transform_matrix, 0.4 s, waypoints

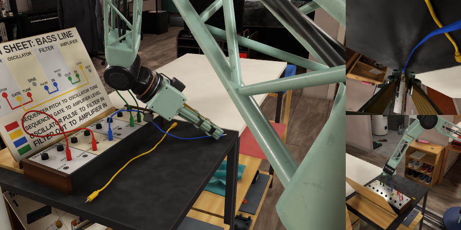R 816 401 847, 51 -57 -64, 75 67 0, 11. Camera -61 94 1298, 82 42 -40, 45 -90 -2
matrix: -0.425 0.747 0.511 0.816 0.478 0.665 -0.574 0.401 -0.769 0.000 -0.640 0.847; gripper: 0.011

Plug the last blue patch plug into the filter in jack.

matrix: -0.426 0.735 0.527 0.759 0.732 0.623 -0.277 0.456 -0.532 0.268 -0.804 0.891; gripper: 0.000
